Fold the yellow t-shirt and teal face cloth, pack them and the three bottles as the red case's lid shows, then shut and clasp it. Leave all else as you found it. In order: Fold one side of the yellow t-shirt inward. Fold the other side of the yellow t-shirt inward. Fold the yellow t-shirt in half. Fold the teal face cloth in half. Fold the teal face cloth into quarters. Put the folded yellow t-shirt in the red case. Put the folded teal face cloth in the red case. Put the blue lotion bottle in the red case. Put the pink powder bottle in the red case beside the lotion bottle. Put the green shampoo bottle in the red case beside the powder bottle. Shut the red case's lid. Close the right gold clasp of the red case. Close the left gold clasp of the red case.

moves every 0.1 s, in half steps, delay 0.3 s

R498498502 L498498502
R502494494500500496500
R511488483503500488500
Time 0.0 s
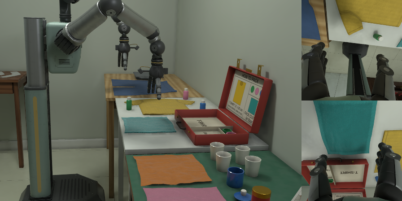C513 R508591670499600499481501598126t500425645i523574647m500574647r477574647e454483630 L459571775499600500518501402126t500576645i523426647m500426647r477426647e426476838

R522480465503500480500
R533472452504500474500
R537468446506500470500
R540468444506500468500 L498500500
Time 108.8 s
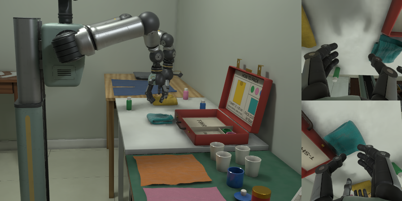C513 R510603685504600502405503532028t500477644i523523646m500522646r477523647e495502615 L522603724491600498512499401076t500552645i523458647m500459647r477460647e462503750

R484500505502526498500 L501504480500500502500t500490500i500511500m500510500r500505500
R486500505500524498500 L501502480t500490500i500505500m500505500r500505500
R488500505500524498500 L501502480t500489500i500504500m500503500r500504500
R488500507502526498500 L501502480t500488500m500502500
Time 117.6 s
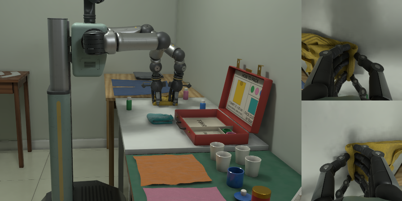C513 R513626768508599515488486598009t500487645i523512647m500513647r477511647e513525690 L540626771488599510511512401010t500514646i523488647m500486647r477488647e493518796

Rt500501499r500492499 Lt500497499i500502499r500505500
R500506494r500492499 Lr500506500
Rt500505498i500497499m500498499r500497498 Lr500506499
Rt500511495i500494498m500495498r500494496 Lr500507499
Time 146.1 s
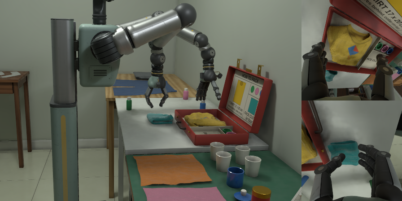C513 R508605670500600500401500487033t500474645i523525647m500525647r477524647e533494612 L580598683505597476544476413126t500576645i523426647m500426646r477426647e510499732

R486520529 L498516500497522492500
R488520527 L496526502496522494500
R491518523 L494532502496520494500
R493516518 L492532501498514494500
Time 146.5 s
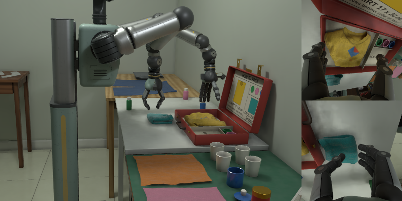C513 R505609676500600500401500486033t500474645i523525647m500525647r477524647e531496618 L582599683506596473528472408126t500576645i523426647m500426646r477426647e511501733

R495510512 L494522500498510496500e504522506
R496504506 L496508498e504518502
hold
L498498498
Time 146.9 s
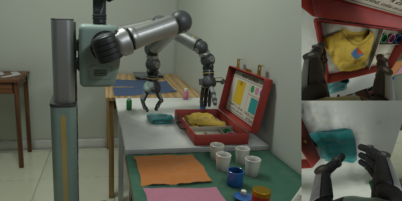C513 R503613681500600500401500486033t500474645i523525647m500525647r477524647e530500625 L581606684506595470514469406126t500576645i523426647m500426646r477426647e511505735

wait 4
L498498498
hold
hold
L498508498
L500518498
L500522498
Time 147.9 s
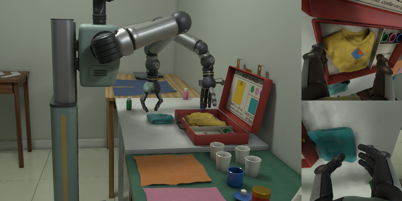C513 R503613681500600500401500486033t500474645i523525647m500525647r477524647e530500625 L581607683506595469513469406126t500576645i523426647m500426646r477426647e511506736

L498520498
L498522498
R498498498 L498518498
L498510498
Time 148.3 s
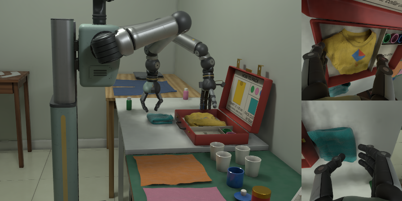C513 R503613681500600500401500486033t500474645i523525647m500525647r477524647e530500625 L581610683506595469513469406126t500576645i523426647m500426646r477426647e512508735

hold
hold
L498498498
hold
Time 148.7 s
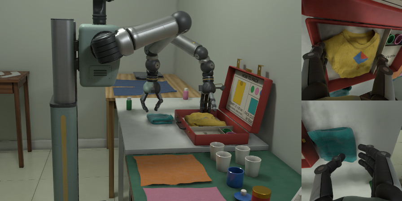C513 R503613681500600500401500486033t500474645i523525647m500525647r477524647e530500625 L581614683506595469513469406126t500576645i523426647m500426646r477426647e513511735

L498502498
L498504498
L498506500
L498508500
L498510498e504520498
L498510500e504524500
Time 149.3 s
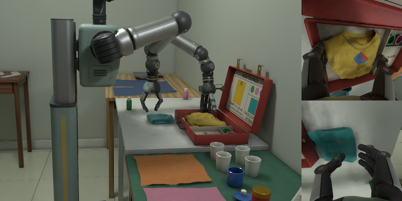C513 R503613681500600500401500486033t500474645i523525647m500525647r477524647e530500625 L581615683506595469513469406126t500576645i523426647m500426646r477426647e513512734

L498510500e504520498
L498508500
L498510500
L498510500
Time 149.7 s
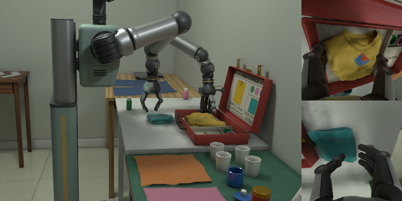C513 R503613681500600500401500486033t500474645i523525647m500525647r477524647e530500625 L581617683506595469513469406126t500576645i523426647m500427647r477426647e513514735

L498510500m500498500
L498508500
L496506500i500499499
L498496500m500499499
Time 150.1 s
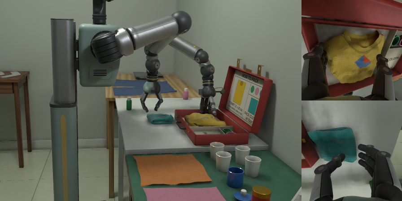C513 R503613681500600500401500486033t500474645i523525647m500525647r477524647e530500625 L581620683506595469513469406126t500576645i523427647m500427647r477426647e514516735

L498496500
Li500498499
Li500497499
hold
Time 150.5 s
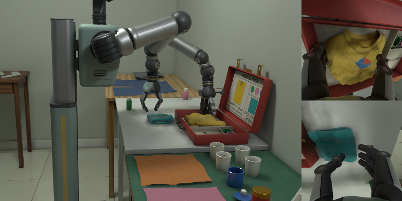C513 R503613681500600500401500486033t500474645i523525647m500525647r477524647e530500625 L581620683506595470513470406126t500576645i523427647m500426647r477426647e514516734

Li500497499
hold
L496498500
L496498498498500500500i500497499
L496496494496500498500
L497494492494500498500
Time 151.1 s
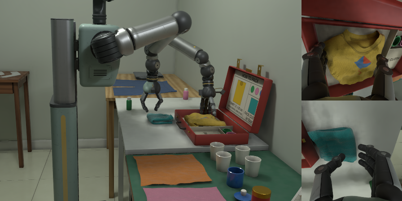C513 R503613681500600500401500486033t500474645i523525647m500525647r477524647e530500625 L581620683506595470513469406126t500576645i523426647m500426647r477426647e514516734

L499494490492500500500i500501500
L499494488492500500500
L499494488492500498500
L499494490492500498500m500501501
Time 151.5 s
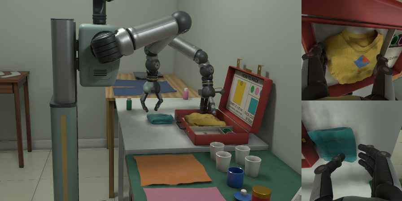C513 R503613681500600500401500486033t500474645i523525647m500525647r477524647e530500625 L581619682506594466513465407126t500576645i523424646m500424646r477426647e513517736

L499494490492500500500
L499494490492500500500m500502501
L499496490492500498500m500503501
L499496490492500498500
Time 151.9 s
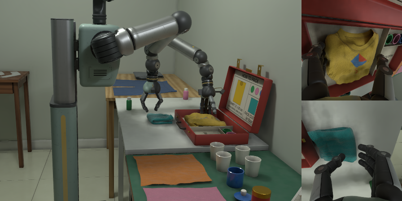C513 R503613681500600500401500486033t500474645i523525647m500525647r477524647e530500625 L581618680507592462512461409126t500576645i523426646m500424646r477426647e513517738

L499494492492500500500m500503501
L499494492492500500500
L500496492492500498500
L500496492494500498500
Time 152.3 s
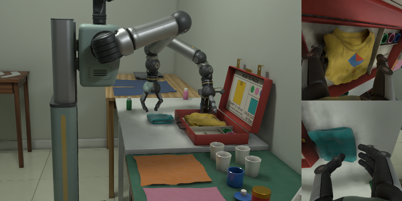C513 R503613681500600500401500486033t500474645i523525647m500525647r477524647e530500625 L581618678508590457512456411126t500576645i523426646m500425646r477426647e512519740

L498496494494500500500
L498496494
Lm500502501
hold
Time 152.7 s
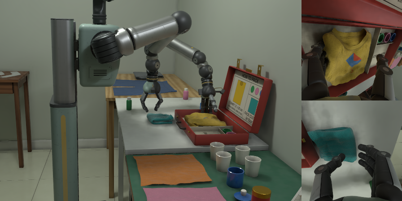C513 R503613681500600500401500486033t500474645i523525647m500525647r477524647e530500625 L582617677509587452511452413126t500576645i523426646m500426646r477426647e511520742

hold
L498498494502500500500
L499496492506500500500
L498492494510500501500
L498488500512500501500
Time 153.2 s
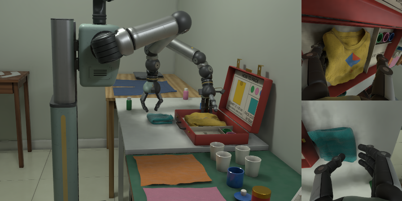C513 R503613681500600500401500486033t500474645i523525647m500525647r477524647e530500625 L582617676509587451511451414126t500576645i523426646m500427647r477426647e511520742

L498486504516500503500m500499500
L496486508518500503500m500499499
L496482508518500503500
L496478506518500503500
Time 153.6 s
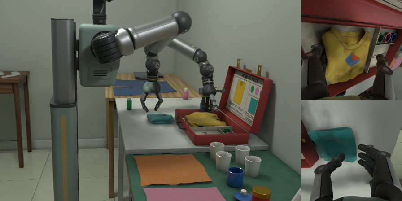C513 R503613681500600500401500486033t500474645i523525647m500525647r477524647e530500625 L582615676508590457512456411126t500576645i523426646m500427647r477426647e512518739

L498472506518500503500m500499500
L496470506518500503500
L494464508518500503500
L491456511518500503500
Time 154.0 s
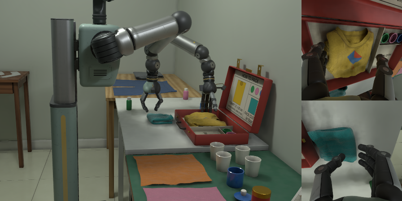C513 R503613681500600500401500486033t500474645i523525647m500525647r477524647e530500625 L581611678505595470513470405126t500576645i523426646m500427646r477426647e514510731

L489452513516500503500
L487450511514500503500
L487454509512500503500
L489460509510500501500
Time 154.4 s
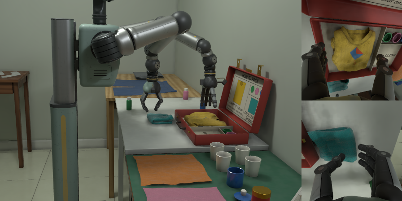C513 R503613681500600500401500486033t500474645i523525647m500525647r477524647e530500625 L580605680503598481513481403126t500576645i523426646m500426647r477426647e514504727

L490470507508500500500
L492478505506500502500
L496488502
L498494500
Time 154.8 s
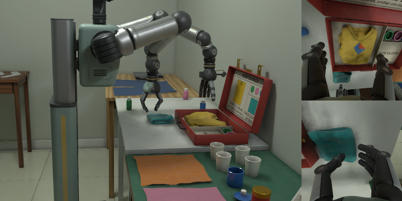C513 R503613681500600500401500486033t500474645i523525647m500525647r477524647e530500625 L578595683502600490514490401126t500576645i523426646m500426647r477426647e512497724

hold
hold
R496518498502500492500
R496538498503498484500
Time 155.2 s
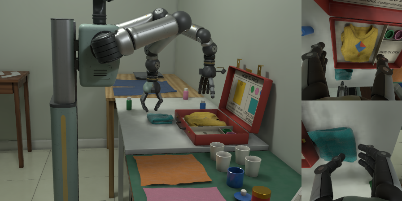C513 R503613681500600500401500486033t500474645i523525647m500525647r477524647e530500625 L578592684501600493514493401126t500576645i523426646m500426647r477426647e511495722

R496550500501498488500
R498550500500500492500
R500530500
R498508498
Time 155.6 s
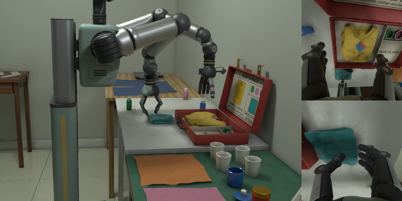C513 R503619681506600501401506485033t500474645i523525647m500525647r477524647e529502628 L578592684501600493514493401126t500576645i523426646m500426647r477426647e511495722

hold
hold
hold
R498502498
